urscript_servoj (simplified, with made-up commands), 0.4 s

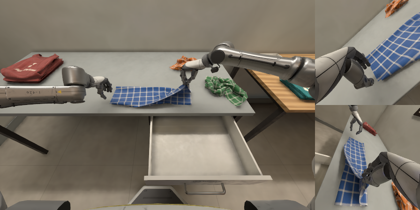R joints 72 62 -69 103 99 -44 -15, 682 -162 939, 4 9 -99, 42 90 10, 0, tips 17 41 135, 26 54 136, 6 54 136, -12 52 131. L joints 66 77 -87 119 38 -45 73, 648 300 880, 5 -1 -100, -98 17 -5, 40, tips 14 -22 134, 25 -79 136, 6 -79 135, -11 -79 131. Torso joints 669. Base. Head 0 49. Camera 134 0 1365, 66 0 -75, 0 -100 0
right: servoj([1.2532, 1.0896, -1.2091, 1.7920, 1.7277, -0.7684, -0.2552])
right: rq_move(255)
right: set_thumb([0.017, 0.041, 0.135])
right: set_index([0.026, 0.054, 0.136])
right: set_middle([0.006, 0.054, 0.136])
right: set_ring([-0.012, 0.052, 0.131])
left: servoj([1.1574, 1.3407, -1.5133, 2.0738, 0.6619, -0.7900, 1.2728])
left: rq_move(156)
left: set_thumb([0.014, -0.022, 0.134])
left: set_index([0.025, -0.079, 0.136])
left: set_middle([0.006, -0.079, 0.135])
left: set_ring([-0.011, -0.079, 0.131])
set_torso([0.669])
set_base([0.000, 0.000, 0.0000])
set_head([-0.0014, 0.8489])

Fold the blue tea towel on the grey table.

right: servoj([1.3128, 0.9708, -1.1793, 1.5452, 1.8255, -0.8588, -0.3971])
right: set_thumb([0.019, 0.058, 0.130])
right: set_index([0.023, 0.045, 0.132])
right: set_middle([0.006, 0.049, 0.134])
right: set_ring([-0.012, 0.053, 0.131])
left: servoj([1.1574, 1.3415, -1.5131, 2.0744, 0.6623, -0.7894, 1.2727])
left: set_index([0.025, -0.079, 0.135])
set_base([0.000, 0.000, -0.0002])
set_head([-0.0002, 0.8489])
